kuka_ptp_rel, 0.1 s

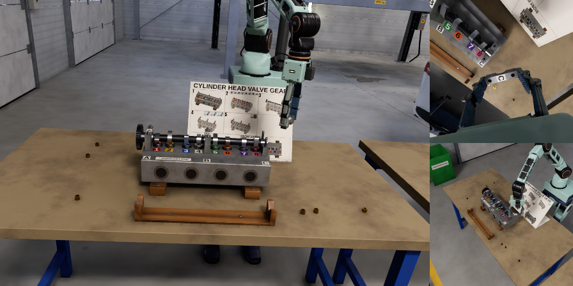R joints 22 40 37 90 -27 60 -35, 572 26 1051, 0 0 -100, -84 54 0, 79. Torso joints 447. Base. Camera 1587 -290 1387, -92 8 -39, 5 100 7

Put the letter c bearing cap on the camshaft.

PTP_REL {A1 2.92, A2 0.14, A3 1.47, A4 0.94, A5 -1.08, A6 -0.33, A7 -8.44}
GRIP(55.3)
